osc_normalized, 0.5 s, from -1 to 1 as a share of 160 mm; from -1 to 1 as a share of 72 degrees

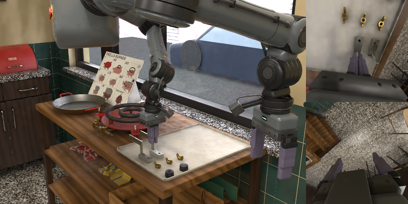R 336 -519 1117, 0 0 -100, 0 -100 0, 94. L 259 123 917, 0 0 -100, -94 -33 0, 6. Base. Camera -124 -1126 1484, 28 91 -30, 95 -30 -1

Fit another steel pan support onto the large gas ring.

[0.000, 0.000, 0.000, 0.000, 0.000, 0.000, -1.00, -0.018, 0.089, 0.483, -0.003, 0.002, 0.092, 1.00, 0.000, 0.000, 0.000]
